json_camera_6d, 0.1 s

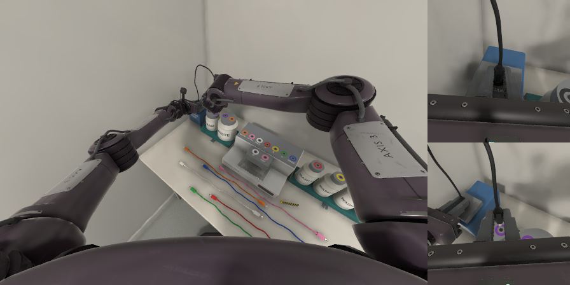R 9 -209 711, 5 -31 95, 100 4 -3, 14. L -94 -239 854, 44 -41 80, 88 38 -29, 14. Base. Head 0 52. Camera 673, 0 -61 -79
{"right": {"position": [0.009, -0.209, 0.711], "rotation": [0.029, -0.949, -0.315, 0.999, 0.042, -0.034], "gripper": 0.014}, "left": {"position": [-0.094, -0.239, 0.854], "rotation": [0.181, -0.829, -0.530, 0.879, 0.378, -0.292], "gripper": 0.014}, "base": [0.000, 0.000, 0.000], "head": [0.000, 0.907]}

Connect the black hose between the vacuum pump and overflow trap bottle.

{"right": {"position": [0.009, -0.209, 0.711], "rotation": [0.029, -0.949, -0.314, 0.999, 0.042, -0.034], "gripper": 0.008}, "left": {"position": [-0.094, -0.240, 0.854], "rotation": [0.179, -0.829, -0.530, 0.879, 0.376, -0.292], "gripper": 0.026}, "base": [0.000, 0.000, 0.000], "head": [0.000, 0.907]}
